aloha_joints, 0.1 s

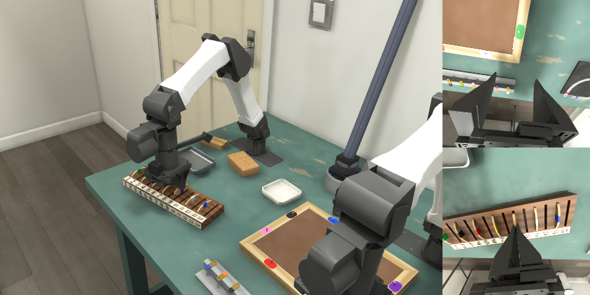R joints 12 27 86 67 90 -2, 395 -230 53, -1 0 -100, -23 97 0, 3. L joints 0 25 76 79 88 -3, 396 294 109, -2 -3 -100, 5 100 -3, 75. Camera 821 468 649, -54 -67 -51, -78 62 0
[0.007, 0.443, 1.334, 1.385, 1.541, -0.044, 1.00, 0.206, 0.477, 1.503, 1.175, 1.566, -0.030, 0.04]

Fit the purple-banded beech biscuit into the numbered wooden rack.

[0.007, 0.443, 1.334, 1.385, 1.541, -0.044, 1.00, 0.206, 0.477, 1.504, 1.175, 1.566, -0.039, 0.00]
